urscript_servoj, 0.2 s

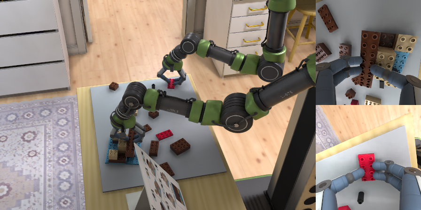R joints 29 -12 114 10 -63 165, 408 -388 13, 0 0 -100, -96 27 0, 15, tips 0 -16 128, 12 16 130, -12 16 130. L joints -23 36 62 -4 -70 -170, 645 -22 67, -20 4 -98, 95 -23 -21, 15, tips 0 12 123, 12 -20 131, -12 -20 131. Torso joints 693. Base. Camera 734 989 1200, -14 -72 -68, -98 19 0
servoj([0.5126, -0.2134, 1.9970, 0.1667, -1.1028, 2.8836]) # right
rq_move(225) # right
set_thumb([0.000, -0.016, 0.128]) # right
set_index([0.012, 0.016, 0.130]) # right
set_middle([-0.012, 0.016, 0.130]) # right
servoj([-0.4057, 0.6214, 1.0776, -0.0721, -1.2142, -2.9592]) # left
rq_move(225) # left
set_thumb([0.000, 0.012, 0.123]) # left
set_index([0.012, -0.020, 0.131]) # left
set_middle([-0.012, -0.020, 0.131]) # left
set_torso([0.693])
set_base([0.000, 0.000, 0.0000])

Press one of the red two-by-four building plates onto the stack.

servoj([0.5105, -0.2087, 1.9965, 0.1642, -1.1085, 2.8869]) # right
rq_move(255) # right
set_thumb([0.000, -0.004, 0.122]) # right
set_index([0.012, 0.007, 0.125]) # right
set_middle([-0.012, 0.007, 0.125]) # right
servoj([-0.4110, 0.5713, 1.1159, -0.0834, -1.1641, -2.9604]) # left
rq_move(254) # left
set_thumb([0.000, 0.006, 0.122]) # left
set_index([0.012, -0.007, 0.125]) # left
set_middle([-0.012, -0.006, 0.126]) # left
set_torso([0.691])
set_base([0.000, 0.000, -0.0001])
